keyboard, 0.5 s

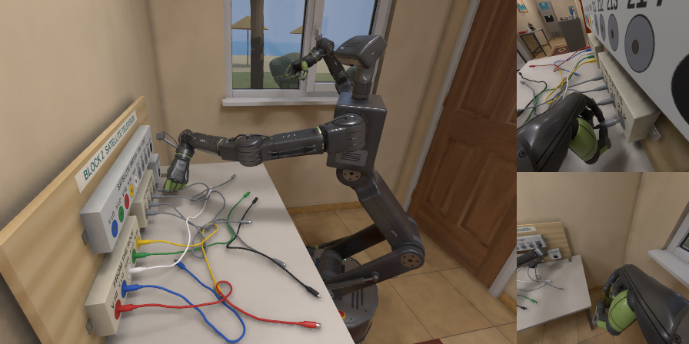R 180 168 1324, -23 82 -52, -91 1 41, 10, tips 17 29 107, 17 65 108, 7 44 74, -10 40 66, -21 40 59. L -334 514 830, -47 88 -13, -26 0 97, 1, tips 17 -35 106, 19 -56 108, 7 -45 62, -10 -43 55, -22 -42 51. Base. Camera 574, 1 45 89, 100 -3 0

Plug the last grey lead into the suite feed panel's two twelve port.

R> d1 L> a8 r3 s1 x1 thumb 1 -2 0 index 1 3 -1 middle 0 0 1
